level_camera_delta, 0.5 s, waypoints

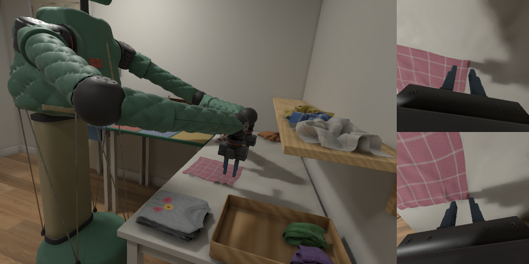R 160 373 804, -2 100 2, 91 3 -42, 29. L 248 373 1006, -3 100 1, 91 3 -42, 29. Base. Camera 1213, 2 25 97, 100 -8 0

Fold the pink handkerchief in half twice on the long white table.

R503501499500496501504 L502501498500496501503 B500500500
